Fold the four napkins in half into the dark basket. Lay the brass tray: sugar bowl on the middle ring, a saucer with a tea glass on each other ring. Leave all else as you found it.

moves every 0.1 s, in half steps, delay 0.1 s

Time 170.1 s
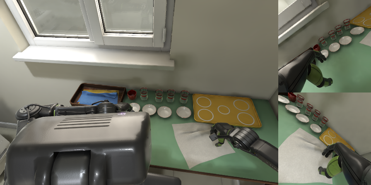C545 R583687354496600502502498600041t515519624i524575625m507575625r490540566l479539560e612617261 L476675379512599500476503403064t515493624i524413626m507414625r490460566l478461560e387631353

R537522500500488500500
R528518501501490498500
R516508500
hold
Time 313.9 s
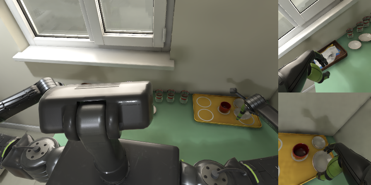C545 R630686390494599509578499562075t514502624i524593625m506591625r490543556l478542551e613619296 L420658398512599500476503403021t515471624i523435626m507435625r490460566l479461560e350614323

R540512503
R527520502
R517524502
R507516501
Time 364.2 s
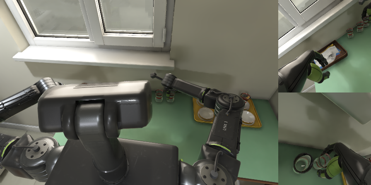C545 R539686431494600504558500581055t515511625i524582626m506580626r490540566l478539560e575624350 L420658398513599500476503403021t515471624i523435626m507435625r490460566l479461560e350613323

Rt500504500i500495500m500494500
Rt500504500i500495500m500494500
Rt500504500i500494500m500494500
Rt500504500i500494500m500494500
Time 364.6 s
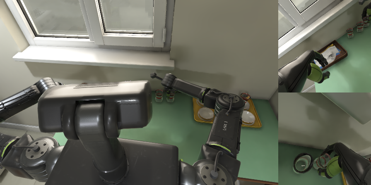C545 R539686431494600504558500581044t515515625i524576626m506573626r490540566l478539560e575624350 L420658398513599500476503403021t515471624i523435626m507435625r490460566l479461560e350613323

Rt500505500i500494500m500494500
Rt500500499i500494500m500499500
Ri500497500
Rt500506499i500498499m500496498
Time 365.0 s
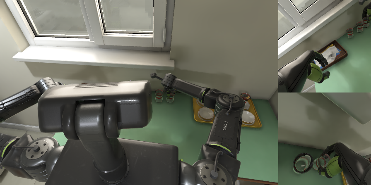C545 R539686431494600504558500581038t515516624i524570626m506569626r490540566l478539560e575624350 L420658398513599500476503403021t515471624i523435626m507435625r490460566l479461560e350613323

Rt501512499i499497499m500494498r500500497l501500498
hold
Rr500500497l501500497
Rt500509499i500496499r500500497
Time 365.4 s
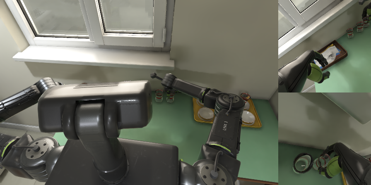C545 R539686431494600504558500581036t515518624i524570626m506569625r490540564l479539558e575624350 L420658398513599500476503403021t515471624i523435626m507435625r490460566l479461560e350613323

Rr500500497l500500498
Rr500500497l500500498
R503496497
R504488495i499496499r500500497l501501498
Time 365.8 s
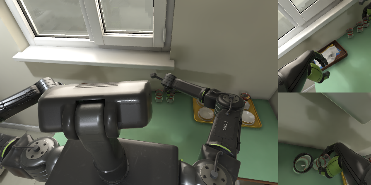C545 R539686431494600504558500581036t515518624i524570625m507568625r490540560l479539555e575624350 L420658398513599500476503403021t515471624i523435626m507435625r490460566l479461560e350613323

R508480494
R515474492r500501498l500501498
R523474489
R536474486t500510498l500501498
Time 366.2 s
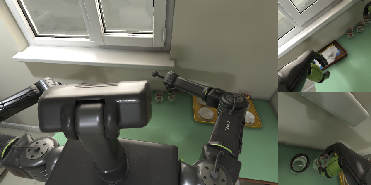C545 R541682430494600504558500581036t515518624i524570625m507568625r491540558l479540553e577623349 L420658398513599500476503403021t515471624i523435626m507435625r490460566l479461560e350613323

R549476484t500511498i499495499m500494498r499501499l500501499
R559478485t501513498i499494499l500501499
R564482485499500502500m499493498r499501499
R569486486499504502500r500501499
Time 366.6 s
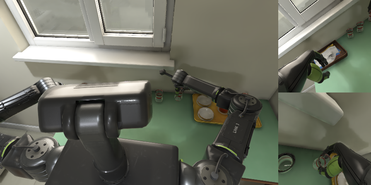C545 R552678427494600504558500581036t515518624i524570625m507568625r490541557l478542551e585620344 L420658398513599500476503403021t515471624i523435626m507435625r490460566l479461560e350613323

R569490488500508500500
R569492491500512500500
R570492493500512500500
R571494495500512500500
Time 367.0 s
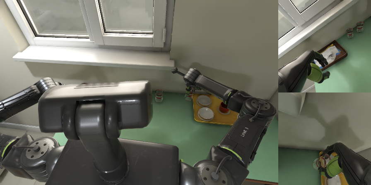C545 R567676425494600504564501577035t515518624i524570625m506568625r490542556l478542551e591619338 L420658398513599500476503403021t515471624i523435626m507435625r490460566l479461560e350613323

R566496497501512498500
R561498497501512498500
R554500499500512500500
R548506500500510500500
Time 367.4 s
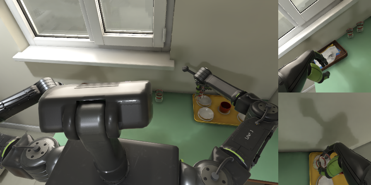C545 R581676425495600505570500571035t515518624i524569625m506568625r490542556l478542551e595618334 L420658398513599500476503403021t515471624i523435626m507435625r490460566l479461560e350613323

R538510499500508500500
R530512499500508500500
R521508500501506498500t500512498r500501499
R510504501
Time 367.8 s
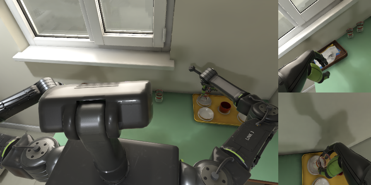C545 R589678425495600505575500567035t515518624i524569625m506568625r490542556l478542551e595619333 L420658398513599500476503403021t515471624i523435626m507435625r490460566l479461560e350613323

hold
R500498497
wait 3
R498498499
hold
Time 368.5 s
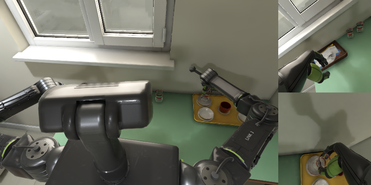C545 R590679425496600505575499566035t515518624i524569625m506568625r490543556l478542551e595620333 L420658398513599500476503403021t515471624i523435626m507435625r490460566l479461560e350613323

hold
hold
R500500497
R500504497
R501510498
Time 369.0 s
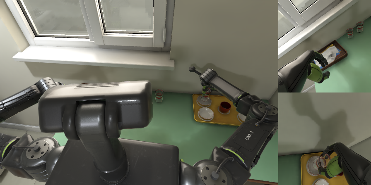C545 R589679425496600505575500566035t515518624i524569625m506568625r490543556l478542551e595620333 L420658398513599500476503403021t515471624i523435626m507435625r490460566l479461560e350613323

R503514497
R503514497
R503514497
R501512498t499512498m501494498
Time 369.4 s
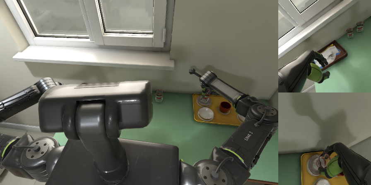C545 R590683425496600505575499566035t515518624i524569625m506568625r490543556l478542551e595621333 L420658398513599500476503403021t515471624i523435626m507435625r490460566l479461560e350613323

R500508497
hold
hold
hold
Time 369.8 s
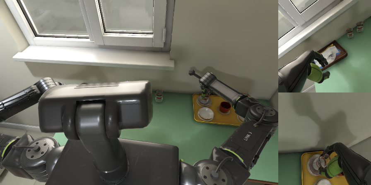C545 R590684425496600506575499566035t514518624i524569625m507568625r490543556l478542551e595622334 L420658398513599500476503403021t515471624i523435626m507435625r490460566l479461560e350613323

R501500498t500506499i500497499m500497499
Rt501500500i499500500m500499500
Rt500498500i500502500m500502500
Rt500496500i500505500m500504500
Rt500491500i500513500m500515500r500499502l500499501
Rt500487500i500517500m500518500r500498506l500500503
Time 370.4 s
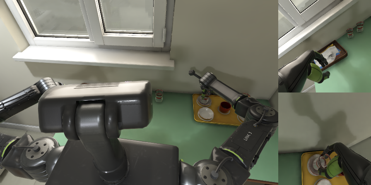C545 R590685425496600505575500566040t514516624i524572625m507570626r490543556l478542551e595622334 L420658398513599500476503403021t515471624i523435626m507435625r490460566l479461560e350614323

Rt501492500i500512500r500498506l500499503
Rm500506500r500497504l501498506
Rr500500504
Rl500500503
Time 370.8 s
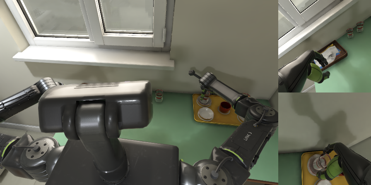C545 R590685425496600505575500566067t515505624i524587625m507588626r490540562l478540555e595622334 L420658398513599500476503403021t515471624i523435626m507435625r490460566l479461560e350614323

Rt500501500r500501503l500500502
hold
hold
R501484498
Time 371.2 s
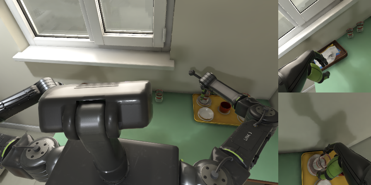C545 R590685425496600505575500566067t515506624i524587625m507588626r490540565l479539559e595622334 L420658398513599500476503403021t515471624i523435626m507435625r490460566l479461560e350613323

R500470497
R500462497
R500462497499500502500
R500462497
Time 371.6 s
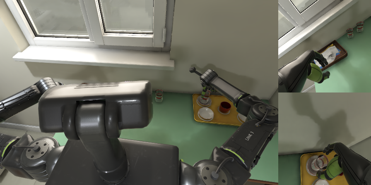C545 R590679425496600505575500566066t515506624i524587625m507588626r490540565l479539559e596620333 L420658398513599500476503403021t515471624i523435626m507435625r490460566l479461560e350613323

R500468497
R501480498
hold
hold
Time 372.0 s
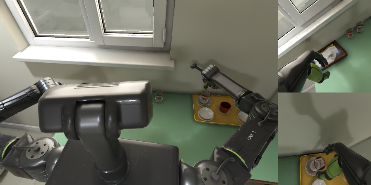C545 R590673425495600505575500566066t515506624i524587625m507588626r490540565l479539559e596618333 L420658398513599500476503403021t515471624i523435626m507435625r490460566l479461560e350613323

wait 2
R488496487500496500500
R476496476500490500500
R465494470500486500500
R455496466500484500500
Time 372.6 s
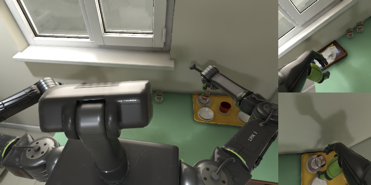C545 R587673423495600505573500569066t515506624i524587625m507588626r490540565l479539559e597617331 L420658398513599500476503403021t515471624i523435626m507435625r490460566l479461560e350613323

R444498467500484500500
R434502472502486501500
R426508478500488500500
R418514484499490502500
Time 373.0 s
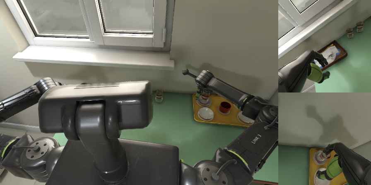C545 R575673416495600505564499577066t515506624i524587625m507588626r490540565l479539559e600617328 L420658398513599500476503403021t515471624i523435626m507435625r490460566l479461560e350613323

R413520493499492502500
R414522501500492500500e466504542
R416526508e458508545 Le500500500
R420528515
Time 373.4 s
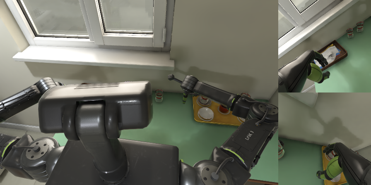C545 R557678415495600504559500581066t515506624i524587625m507588626r490540565l479539559e594619335 L420658398513599500476503403021t515471624i523435626m507435625r490460566l479461560e350614323

R426526520
R432524523
R442512526
R451508526
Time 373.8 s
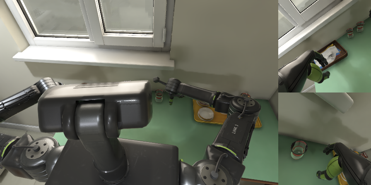C545 R540684420494600504559500581066t515506624i524587625m507588626r490540565l479539559e583623345 L420658398513599500476503403021t515471624i523435626m507435625r490460566l479461560e350613323

R462504522
R473500519
R485498511
hold
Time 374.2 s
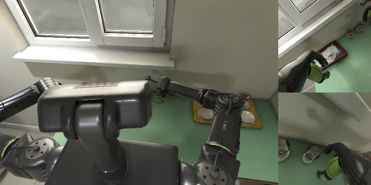C545 R531685425494600504559500581066t515506624i524587625m507588626r490540565l479539559e574624351 L420658398513599500476503403021t515471624i523435626m507435625r490460566l479461560e350613323

hold
hold
hold
hold
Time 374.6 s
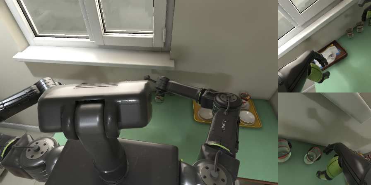C545 R530685426494600504559500581066t515506624i524587625m507588626r490540565l479539559e574624351 L420658398513599500476503403021t515471624i523435626m507435625r490460566l479461560e350613323

hold
R504498498
hold
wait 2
R493498502
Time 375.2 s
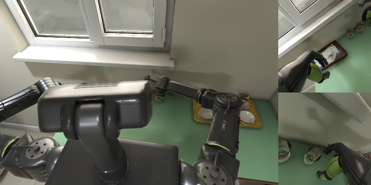C545 R530685426494600504559500581066t515506624i524587625m507588626r490540565l479539559e574624351 L420658398513599500476503403021t515471624i523435626m507435625r490460566l479461560e350613323

R485498508
R479500511
R477500514
R474500514
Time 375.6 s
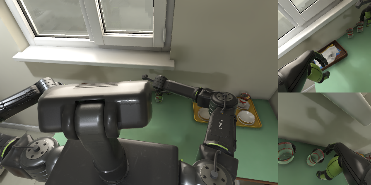C545 R527686428494600504559500581066t515506624i524587625m507588626r490540565l479539559e571624353 L420658398513599500476503403021t515471624i523435626m507435625r490460566l479461560e350613323

R475498513
R479498511
R484498510
hold
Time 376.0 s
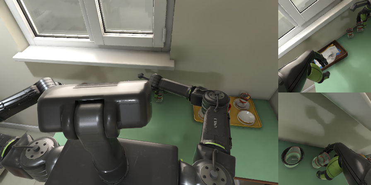C545 R522686431494600503559501581066t515506624i524587625m507588626r490540565l479539559e565625355 L420658398513599500476503403021t515471624i523435626m507435625r490460566l479461560e350613323

hold
R501498498
hold
Rt500506500i500495500m499495499
hold
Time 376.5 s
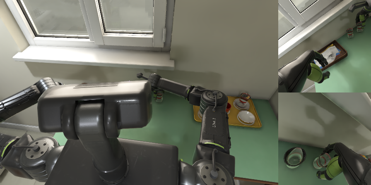C545 R521686432494600504559500581066t515506624i524587625m507588626r490540565l479539559e563625356 L420658398513599500476503403021t515471624i523435626m507435625r490460566l479461560e350613323

Rm500495500
Rt500505500i500495500m500495500
Rt500504500i500495500m500495500
Rt500504500i500495500m500495500
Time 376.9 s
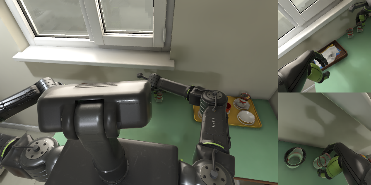C545 R521686432494600504559500581052t515513624i524581626m506581625r490540565l479539559e563625356 L420658398513599500476503403021t515471624i523435626m507435625r490460566l479461560e350613323

Rt500504500i500495500m500495500
Rt500504500i500495500m500495500
Rt500504500i500495500m500495500
Rt500504500i500495500m500495500
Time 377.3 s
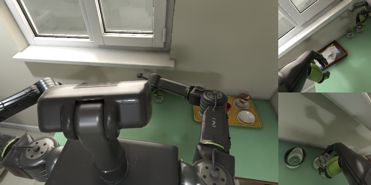C545 R521686432494600504559500581041t515518624i524574626m506575625r490540565l479539559e563625356 L420658398513599500476503403021t515471624i523435626m507435625r490460566l479461560e350613323

Rt500504500i500494500m500495500
Rt500501500i500499500m500499500
Rt500506499i500498499m500499499r500500499l500500499
Rt501511498i499496498m500497498r500500497l500500497
Rt501512498i499495499m500495499l501500497
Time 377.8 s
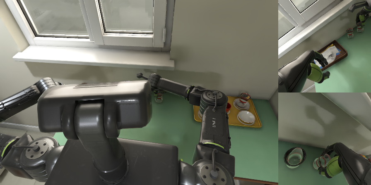C545 R521686432494600504559500581039t515518624i524572626m506572625r490540565l479539559e563625356 L420658398513599500476503403021t515471624i523435626m507435625r490460566l479461560e350613323

Rt501512498i499494499m500494499r500500497
Rr500500497l501501498
Rt501511498l500500498
Rr500500497l500500498
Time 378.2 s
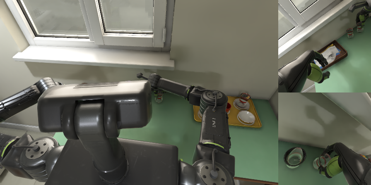C545 R521686432494600504559500581037t515520624i524572625m506572625r490540562l479540556e563625356 L420658398513599500476503403021t515471624i523435626m507435625r490460566l479461560e350613323

R503496497l500500498
R505490494r500501497l500501498
R509482489
R515478483t500507499i500496499m500496499l500501498
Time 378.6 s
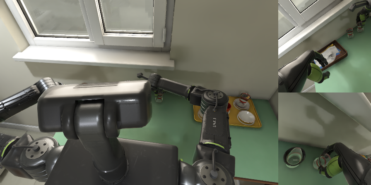C545 R521685431494600504558500581037t515520624i524572625m506572625r491541558l479540553e564625356 L420658398513599500476503403021t515471624i523435626m507435625r490460566l479461560e350613323

R523480477r499501499
R529484473t500509499i499495500l500501499
R536486468t501510498i499495499m500495498r499501499
R544486462t501511498i499494499r500501499
